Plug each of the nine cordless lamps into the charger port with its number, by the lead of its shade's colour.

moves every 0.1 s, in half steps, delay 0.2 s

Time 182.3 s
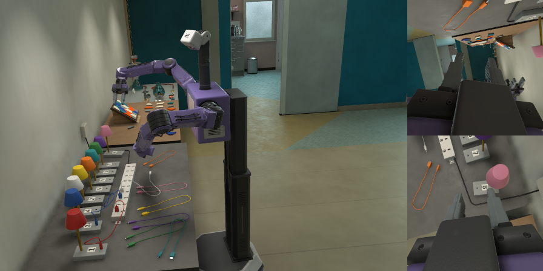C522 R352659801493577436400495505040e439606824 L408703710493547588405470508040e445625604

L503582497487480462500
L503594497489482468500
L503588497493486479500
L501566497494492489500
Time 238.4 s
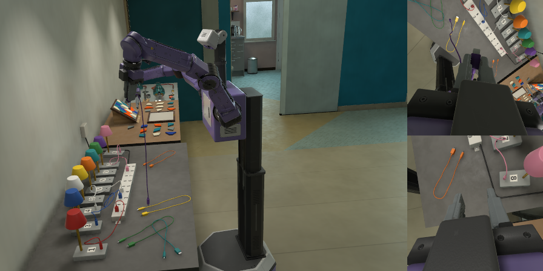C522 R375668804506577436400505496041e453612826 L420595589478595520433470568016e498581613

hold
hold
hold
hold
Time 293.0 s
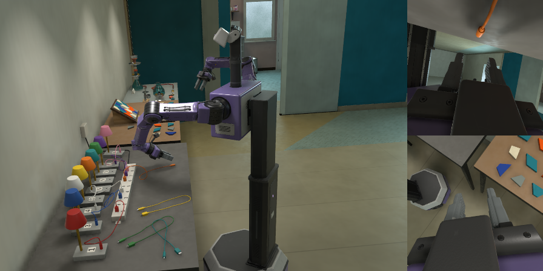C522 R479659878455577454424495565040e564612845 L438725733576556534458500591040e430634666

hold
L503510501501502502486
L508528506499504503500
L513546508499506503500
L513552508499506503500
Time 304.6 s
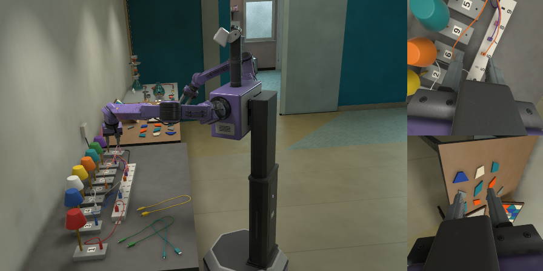C522 R451676845443582509420448470040e562604842 L373676674485590541597504526040e456618615

L513476500518544492500
L510476499518544492500
L509478495518544492500
L507480491518542492500
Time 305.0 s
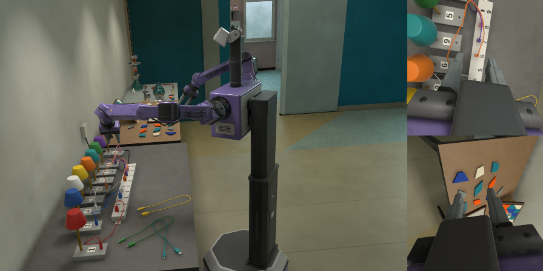C522 R451676845443582509420448470040e562604842 L375672674501586552600498500040e452618618

L509482490518538492500
L507486491517530494500
L504490494511522496500
hold
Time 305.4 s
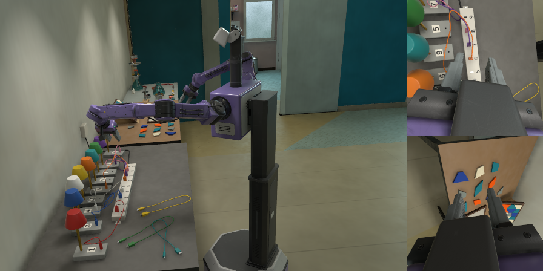C522 R451676845443582509420448470040e562604842 L376669673516580557598495479040e449618623

L502496499504506499500
hold
hold
L499500498
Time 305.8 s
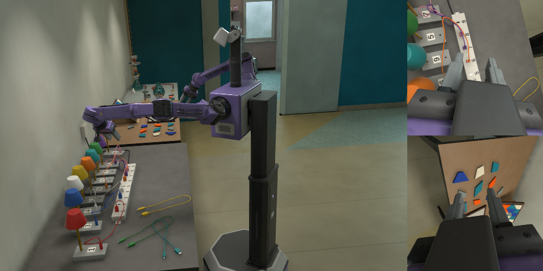C522 R451676845443582509420448470040e562604842 L376668672523577559595495469040e446618625

hold
hold
B500500502
B500500507
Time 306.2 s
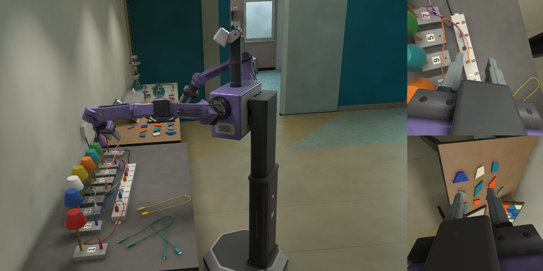C522 R451676845443582509420448470040e562604842 L376667672524576560595495469040e446618626

B500500516
B500500525
B500500534
R499500496 L501500496 B500500541
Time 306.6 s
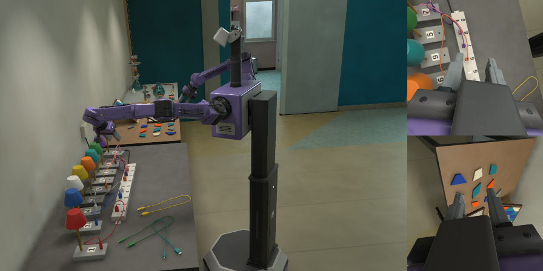C522 R448676843443582508421448468040e560604842 L378667668522577560596495471040e448618624

B500500549
R499500498500498500500 B500500556
R499498498 L501500497 B500500563
B500500568
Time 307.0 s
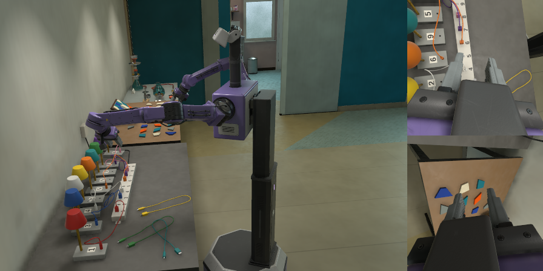C522 R433676829442582501425448459040e546604843 L385667647515577563598495483040e458618613

R499498498 B500500573
L501500497 B500500578
R499500498 B500500582
R499500498501500502500 B500500585
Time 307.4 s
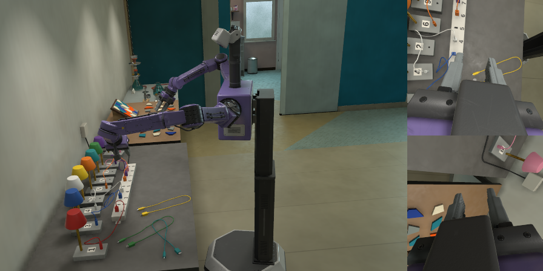C522 R412676804443582489435448444040e521604841 L401667617502577564600495503040e479618598

L502500499 B500500587
B500500588
B500500589
B500500588
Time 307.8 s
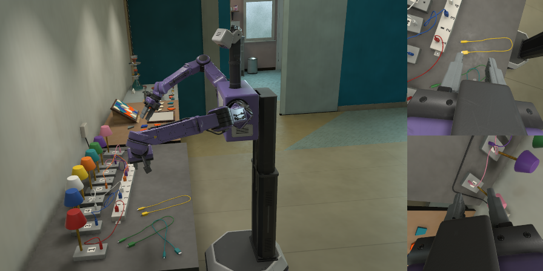C522 R393676764448581474453447429040e484604827 L433667581484576563595495530040e517618584

B500500587
B500500584
B500500582
B500500578
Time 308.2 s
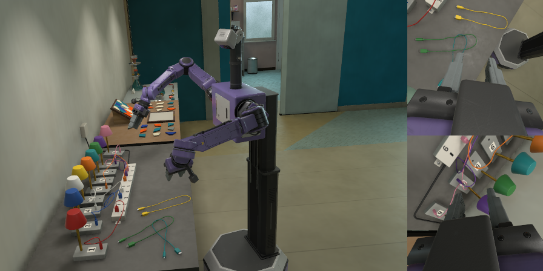C522 R386676730455581463470447420040e464604814 L465668560471576558587495550040e542618581

B500500573
B500500567
B500500561
R499500503 B500500555
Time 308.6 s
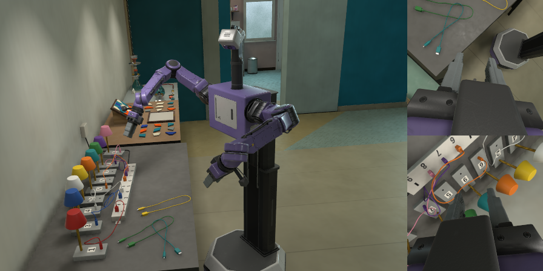C522 R386676695464581454488447416040e444604793 L501668546459576550574495567040e572618583

B500500547
R499500504 L496498501 B500500540
B500500531
B500500523
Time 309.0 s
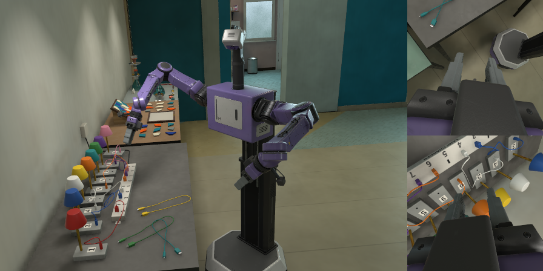C522 R391676671471581449501447415040e433604776 L527668541452576543563495578040e593618589

R499500503 B500500514
R497500503 L496500501 B500500507
hold
R499500503
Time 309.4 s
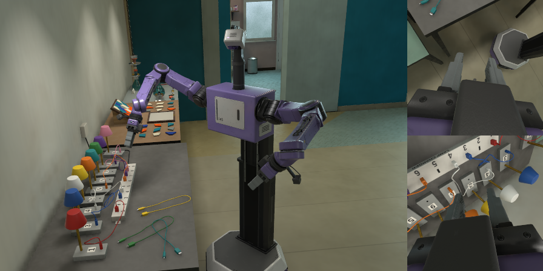C522 R394676662474581448506447415040e429605768 L537667540450576540558495581040e602618593

hold
hold
hold
R508502487500498506500
R515504469501494515500
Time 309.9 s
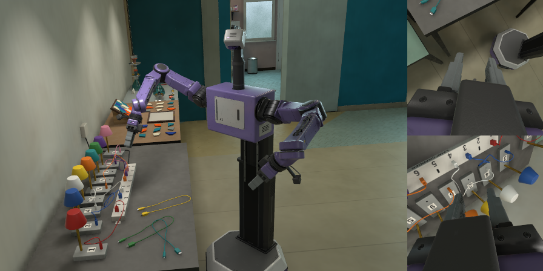C522 R393676662474581448506447415040e429605768 L537667540450576540558495581040e602618593

R528508446501490527500
R540512427502486535500e504456414
R550518413502484542500e503464398
R554522405502482544500e498482391
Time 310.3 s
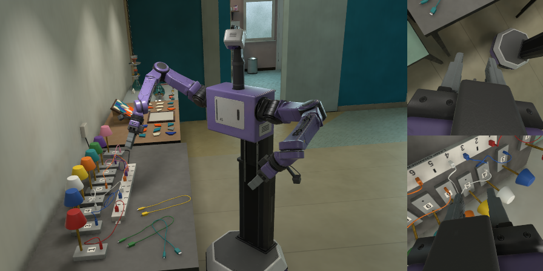C522 R395677659470580447511448415040e429601763 L536667540450577540558495581040e602618593

R553528401502484544500e495498381
R552534399504484543500e496512372
R553542397504486543500
R551548396507488544500
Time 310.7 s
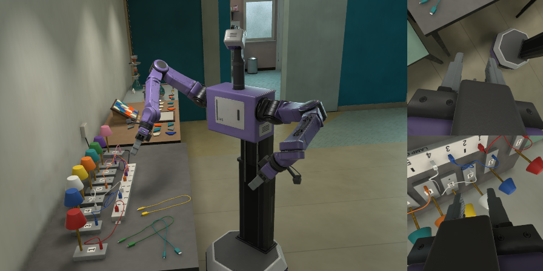C522 R403680644457572446531455416040e429597745 L537667540450577540558495581040e602618593

R549558396509490544500
R545568398513492542500
R539580406516496539500e549568350
R534588414519498538500e557582360
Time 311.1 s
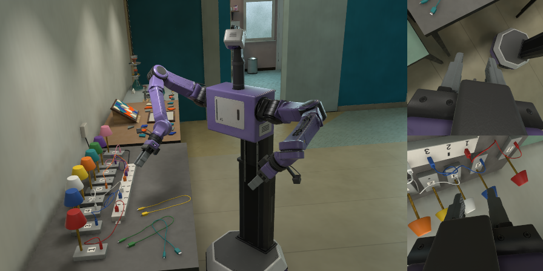C522 R411688627444562445546468417040e431600721 L536667540450577540558495581040e602618593

R526600428520500533500e557596379
R518608441518502528500e557606396
R511614458515504520500e548608420
R507612472512504515500e541604441
